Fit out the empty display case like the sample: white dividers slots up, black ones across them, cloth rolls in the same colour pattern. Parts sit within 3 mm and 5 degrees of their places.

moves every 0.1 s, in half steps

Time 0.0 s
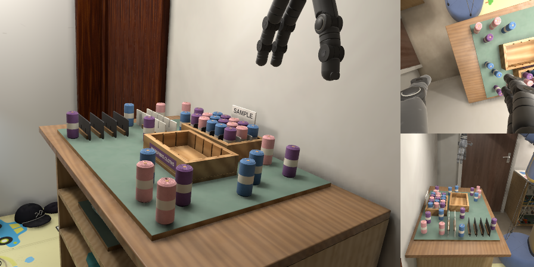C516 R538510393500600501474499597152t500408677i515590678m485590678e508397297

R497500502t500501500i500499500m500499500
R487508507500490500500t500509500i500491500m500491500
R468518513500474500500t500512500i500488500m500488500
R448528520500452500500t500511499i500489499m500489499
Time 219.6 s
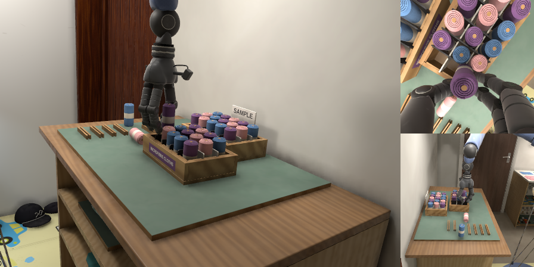C516 R477564477500600496453497412022t500477675i515525678m485518678e487414392

Rt500485501
Rt500488501
Rt500495500m500503500
Rt500501500
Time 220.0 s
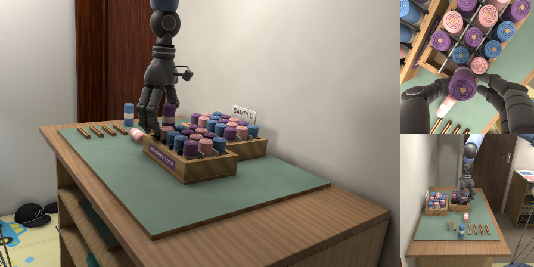C516 R477564477499600496453497412048t500462676i515532678m485532678e487414392

Rt500504500
hold
hold
hold
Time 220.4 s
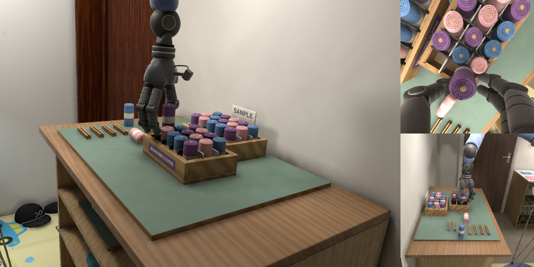C516 R477564477499600496453497412044t500466676i515532678m485533678e487414392

R498478501
R495458506500504500500
R483448532500518500500
R470454558499534498500e491478539
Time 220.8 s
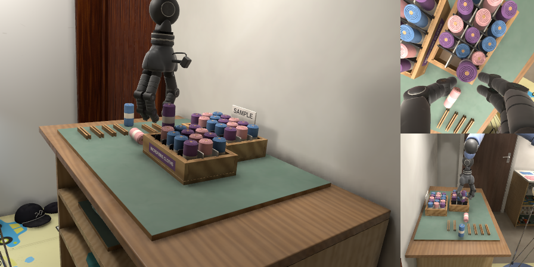C516 R475554481499600497445497417044t500466676i515532678m485533678e485410392

R460470582499548498500e494492561
R455490596502558499500e499512572
R453502597502566499500
R454504597502572499500
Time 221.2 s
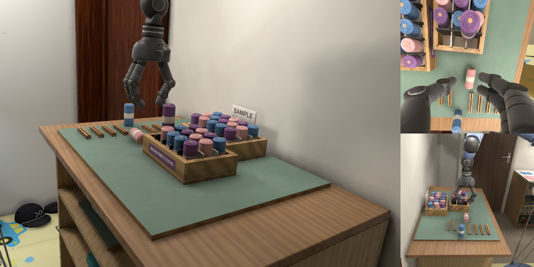C516 R465552502499600498413498451044t500466676i515532678m485533678e485412408

R452506595500574497500
R452506598500576497500e493532583
R450506599502574496500e489530584
R450506599502568496500e486532584
